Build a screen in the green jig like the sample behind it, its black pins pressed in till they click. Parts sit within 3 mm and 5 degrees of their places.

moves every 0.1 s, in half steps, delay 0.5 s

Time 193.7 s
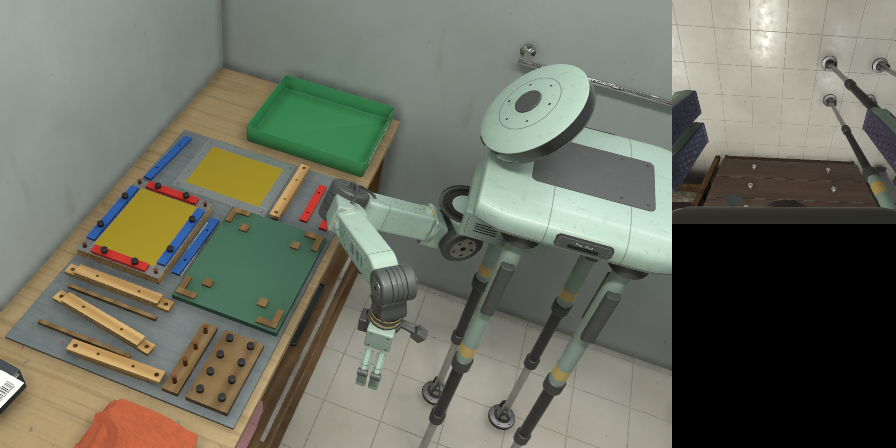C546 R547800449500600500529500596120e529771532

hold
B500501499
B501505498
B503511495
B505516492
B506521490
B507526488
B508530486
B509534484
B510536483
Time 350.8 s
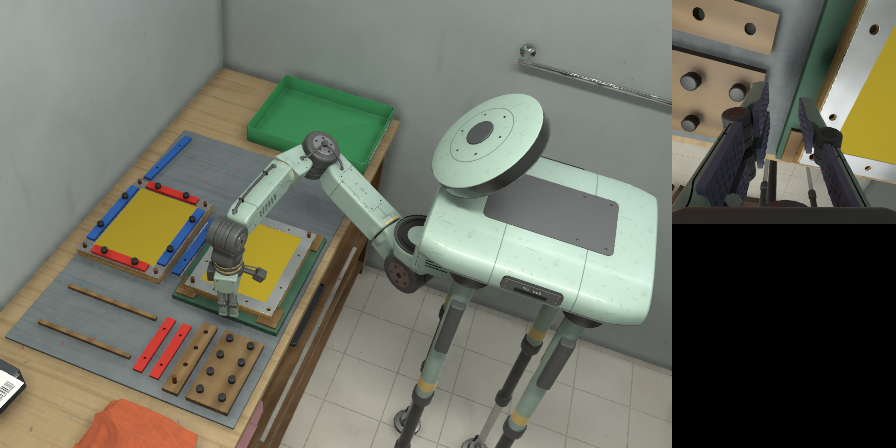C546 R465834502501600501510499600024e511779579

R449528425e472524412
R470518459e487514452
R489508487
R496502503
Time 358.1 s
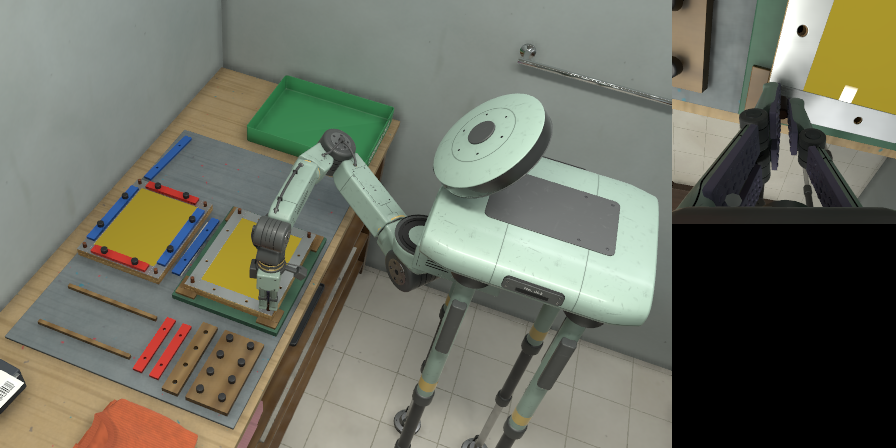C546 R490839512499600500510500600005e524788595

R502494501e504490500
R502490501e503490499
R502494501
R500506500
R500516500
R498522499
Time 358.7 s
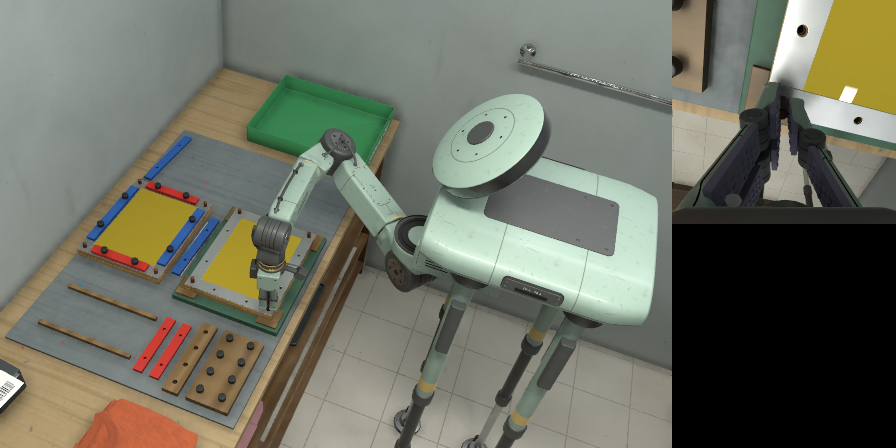C546 R490839512499600500510500600005e524787595

R498528499
R501530498
R503528499
R501524503
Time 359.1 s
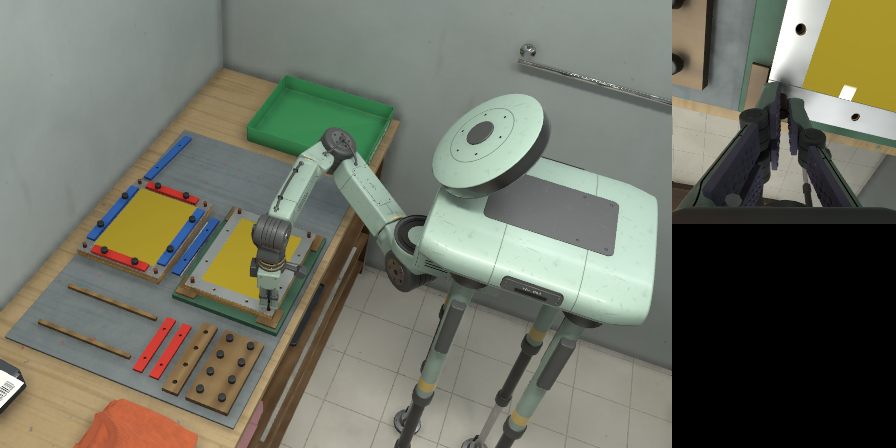C546 R490838512500600500510500600005e525786595

R500524504
R498524504
R497524501
R498524499
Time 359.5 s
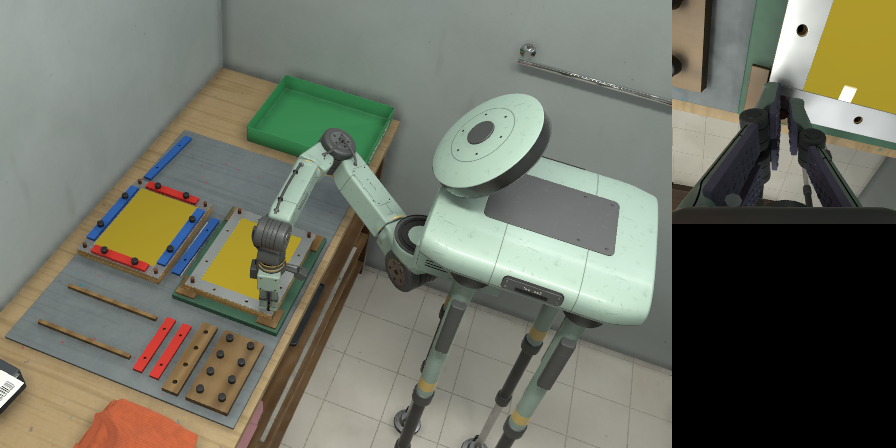C546 R490840512499600500510500600005e524787595

hold
R500522500
R502522501
hold
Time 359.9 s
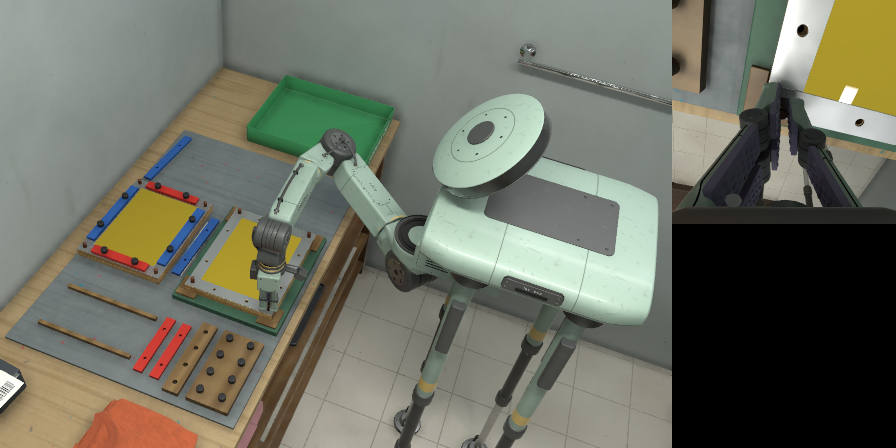C546 R490841512499600500510500600005e524788596

R499522502
hold
hold
R500526500
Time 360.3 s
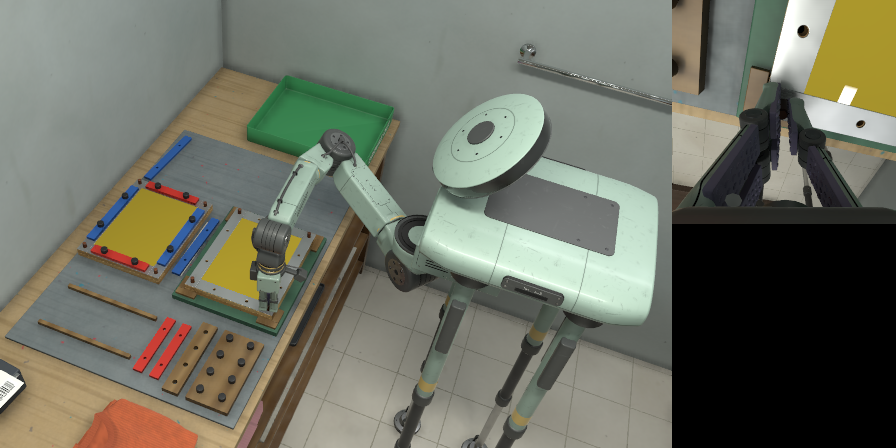C546 R490841512499600500510500600005e524788595

R500530500
hold
hold
R501514503
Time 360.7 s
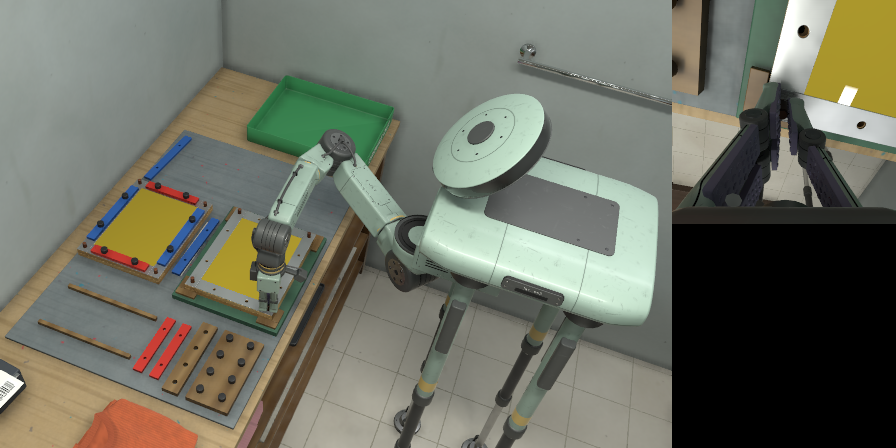C546 R490841512499600500510500600005e524788596

R501504503501500498510
R502502501
hold
hold
hold
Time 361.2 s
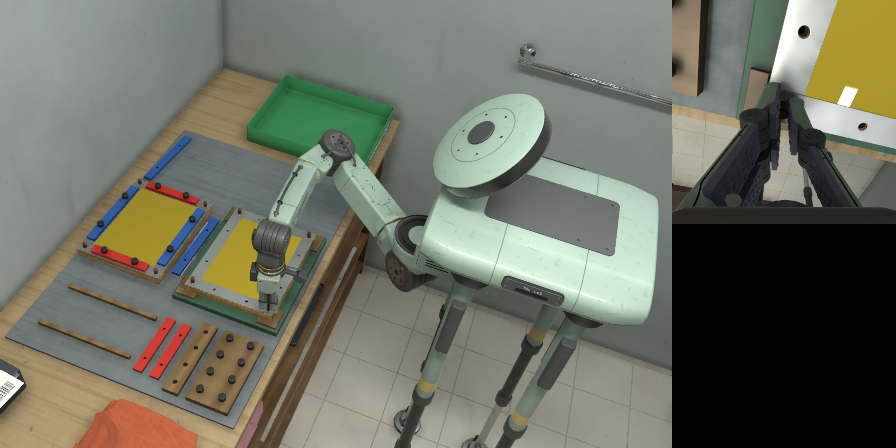C546 R490842512499600500510500600005e524788596

R501510498
R501516498
R500518500
R500522500
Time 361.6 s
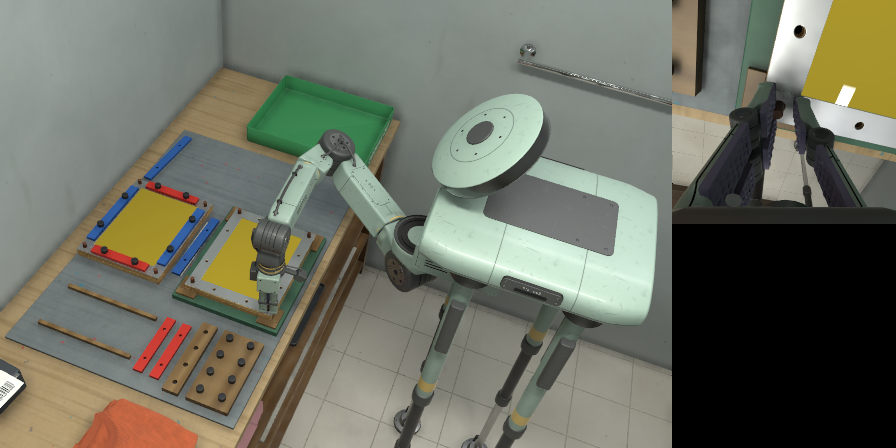C546 R490842513500600500510500600015e524788596

R499522502
R499520502501498498500
R499510502501486498500
R499500502501472498500e499504502
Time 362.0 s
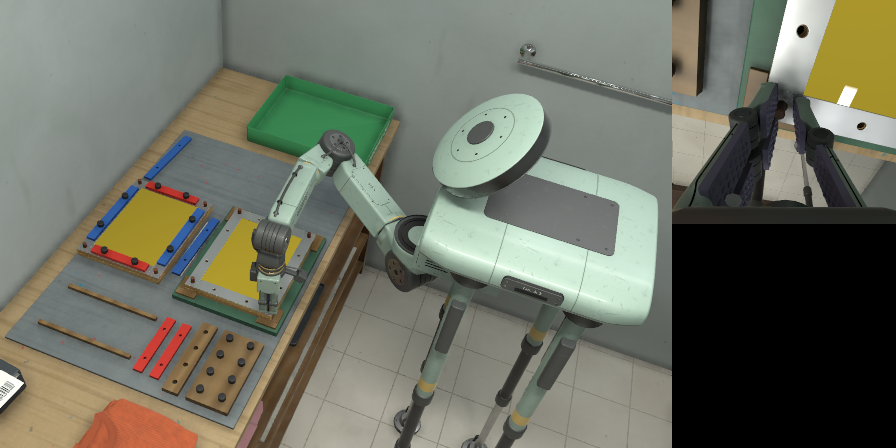C546 R490842512499600500510500600015e524789596

R499498502500464500500
R500496500500466500500
R500498500500478500500
R500500500
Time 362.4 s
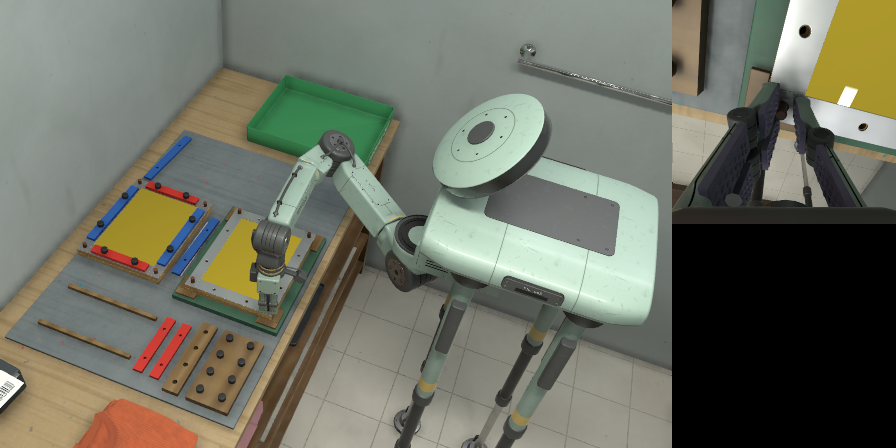C546 R490842512500600500508500600015e524789596

R500500500
R500500500500500500484
hold
hold
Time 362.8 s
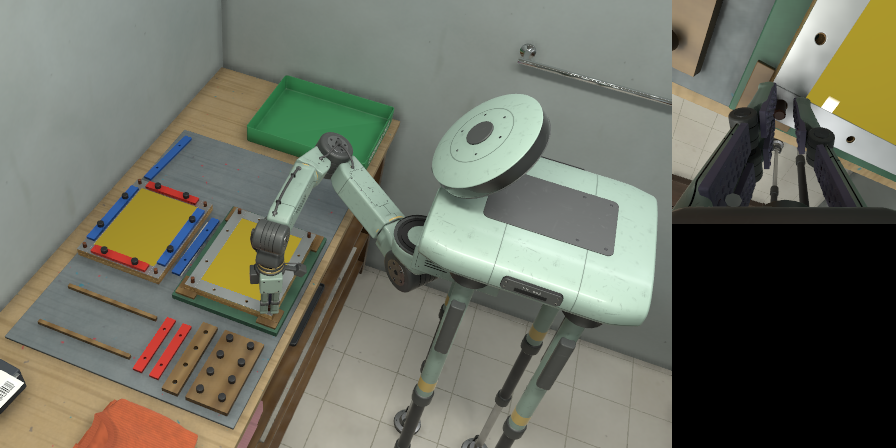C546 R490842512500600500484500599016e523791596

hold
hold
hold
hold
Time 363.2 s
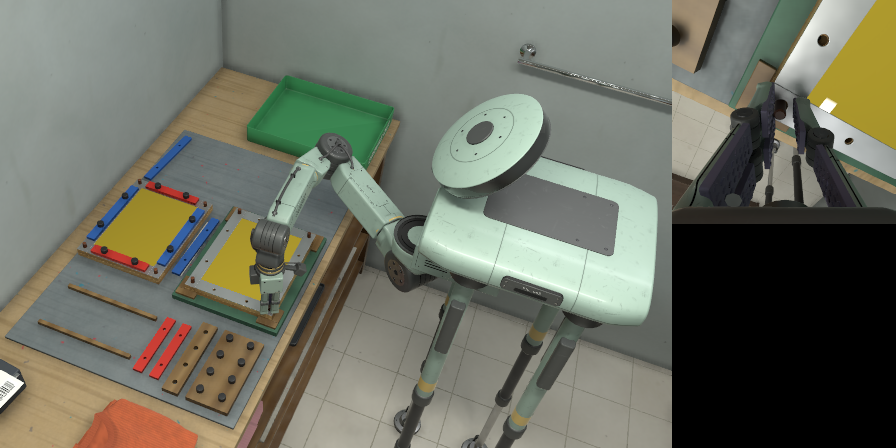C546 R490842512500600500483500599012e523791596

R500506500
R500512500
R500516500
R500518500
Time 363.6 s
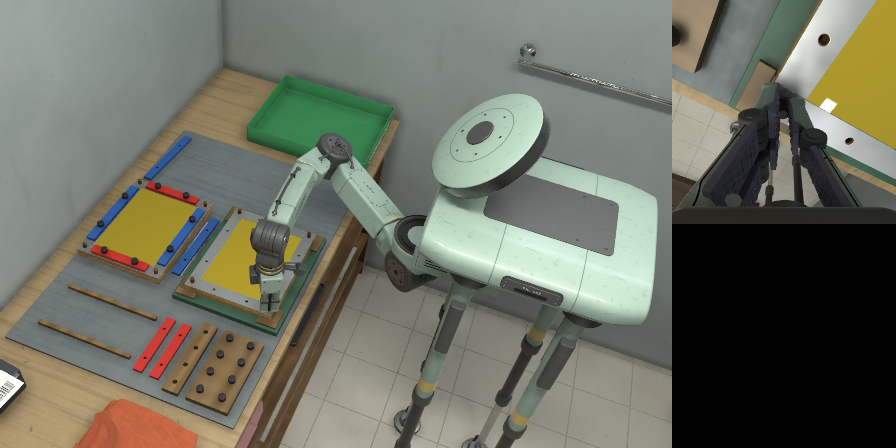C546 R490842512500600500483500599007e523791596

R500520500
hold
hold
R500510500
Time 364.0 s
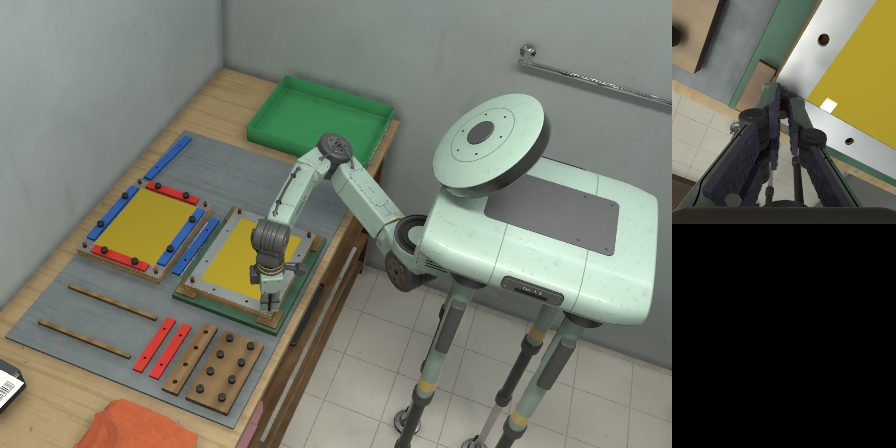C546 R490842512500600500483500599006e523791596

R500504500501500498510
R500502500
R500502500500500500500
hold
R500494500500500500515
R496470498500498500500
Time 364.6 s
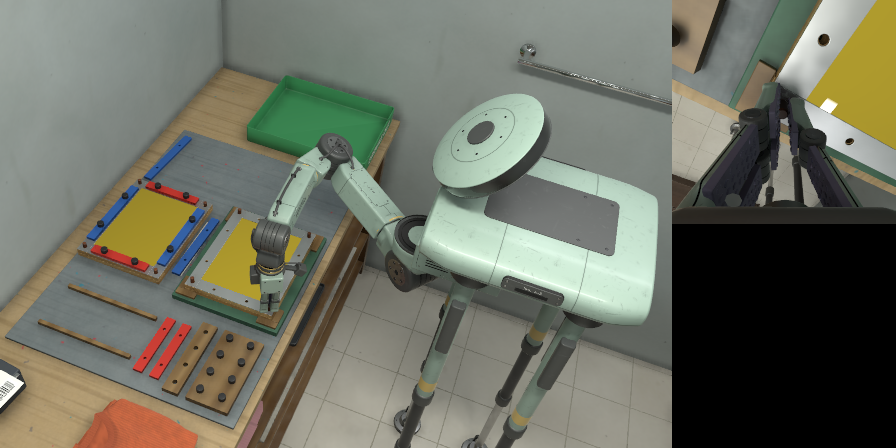C546 R490842512500600500483500599006e523791596

R488446493500492500500
R451452476500476500500e466480466
R414470457500458500500e440490443
R393490445500444500500
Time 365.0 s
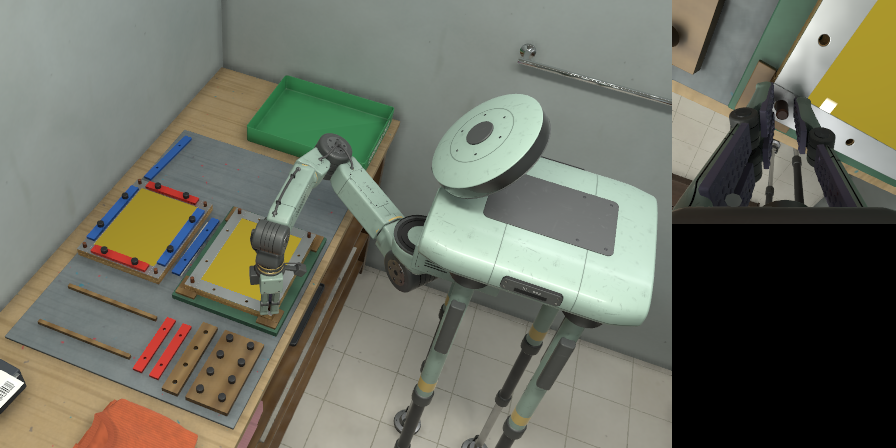C546 R490842512500600500483500599016e523792596

R391500444500438500500
R389504445499434502500
R389506445501432503500e446496419
R387506444501434503500e454480412
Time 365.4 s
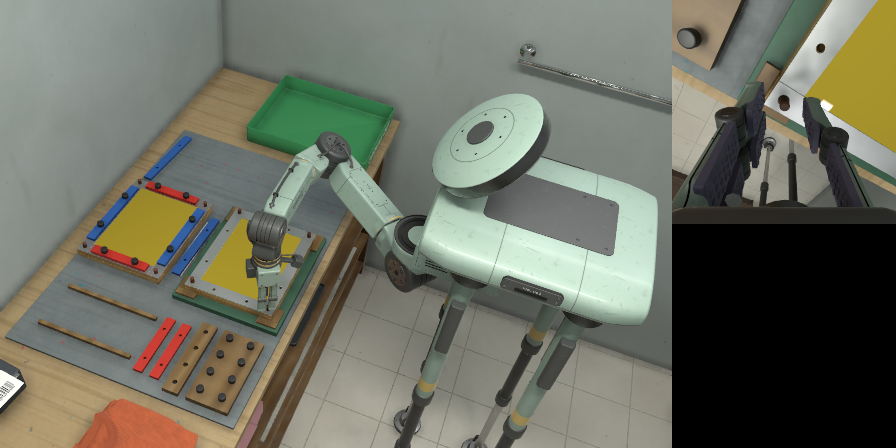C546 R485834510500600500475500597031e520788592

R390502446501440503500e458490409
R402502450498450504500e460504413
R418504458498462504500
R450502475500480504500
